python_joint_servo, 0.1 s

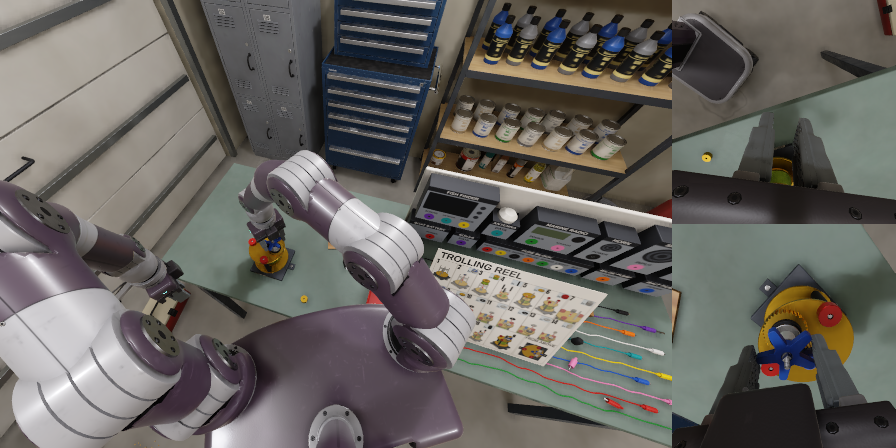R joints -37 49 19 74 0 38 -167, 443 98 178, 1 0 -100, -40 92 0, 53. L joints 32 2 45 110 0 23 -92, 304 341 240, 0 0 -100, 87 50 1, 22. Torso joints 896. Base. Camera 10 -14 899, 53 -12 -84, -22 -98 0
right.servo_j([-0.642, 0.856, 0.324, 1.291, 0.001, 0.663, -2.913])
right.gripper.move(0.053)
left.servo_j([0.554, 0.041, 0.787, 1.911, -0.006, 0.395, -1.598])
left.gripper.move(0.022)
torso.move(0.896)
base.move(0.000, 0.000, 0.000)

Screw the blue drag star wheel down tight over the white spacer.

right.servo_j([-0.644, 0.852, 0.331, 1.294, 0.002, 0.650, -2.485])
right.gripper.move(0.043)
left.servo_j([0.553, 0.043, 0.786, 1.909, -0.007, 0.398, -1.597])
